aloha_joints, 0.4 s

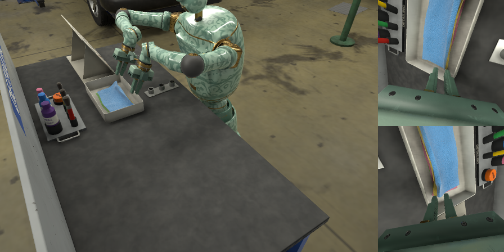R joints 113 38 -91 120 102 -105 26, 544 -130 103, 47 0 -88, 88 0 47, 16. L joints 122 26 -101 114 104 -95 28, 547 72 102, 46 0 -89, -89 1 -46, 16. Torso joints 192. Base. Camera 956 1207 885, -41 -64 -65, -85 53 0
[2.134, 0.453, -1.768, 1.982, 1.807, -1.666, 0.493, 0.14, 1.966, 0.667, -1.582, 2.099, 1.777, -1.828, 0.453, 0.14, 0.192, 0.000, 0.000, 0.000]

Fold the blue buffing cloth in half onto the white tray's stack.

[2.159, 0.451, -1.760, 1.977, 1.852, -1.678, 0.493, 0.14, 1.994, 0.663, -1.577, 2.094, 1.823, -1.842, 0.456, 0.14, 0.192, 0.000, 0.000, 0.000]
